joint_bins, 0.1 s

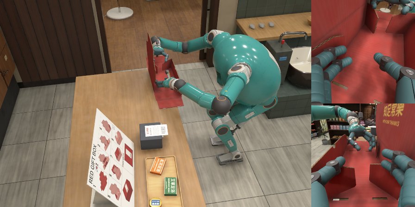R joints 61 52 2 103 126 -70 31, 521 -119 87, 1 100 -7, 100 0 9, 67, tips 0 -42 146, 12 42 147, -12 42 146. L joints 108 87 -73 124 -69 18 -108, 529 50 46, 31 -85 -43, -93 -36 3, 44, tips 0 28 145, 12 -38 146, -12 -28 147. Torso joints 235. Base. Camera 741 1617 1218, -8 -75 -65, -99 14 -4

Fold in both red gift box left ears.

128 128 128 128 128 128 128 136 128 128 128 128 128 128 128 128 128 113 134 144 128 155 138 96 0 128 118 123 128 136 125 128 137 125 128 128 128 128
